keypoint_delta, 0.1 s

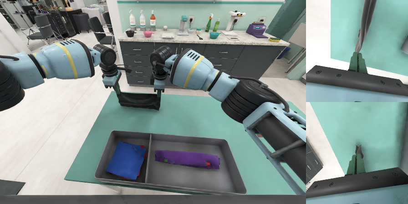R 33 391 438, 0 99 11, -10 11 -99, 2. L -193 392 463, 2 100 9, -11 9 -99, 2. Base. Head 0 46. Camera 1348, 0 72 70, 100 0 0

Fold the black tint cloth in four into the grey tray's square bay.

R499516488500500503500500494 L498517487500500496500500505
